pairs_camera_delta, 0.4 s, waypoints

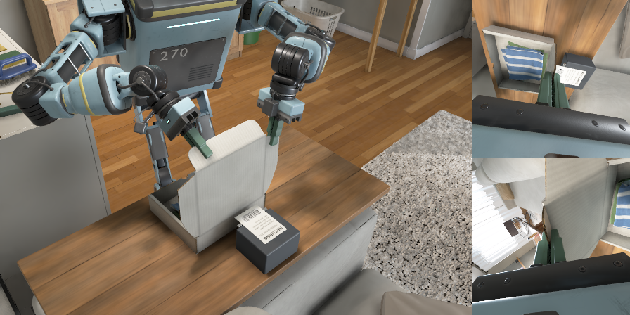R -70 -10 958, 62 79 2, -43 32 85, 2. L 92 -46 1080, -16 86 49, 66 46 -60, 2. Base. Camera 866, 3 -79 -62

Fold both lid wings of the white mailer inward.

R: position x=-3 y=+4 z=+9 rotation rx=-15.1 ry=+8.2 rz=-11.0 grip=+1 | L: position x=-1 y=+0 z=+0 rotation rx=+0.2 ry=-0.2 rz=+0.4 grip=+1 | base forward=+0 left=+0 turn_left=+0.0
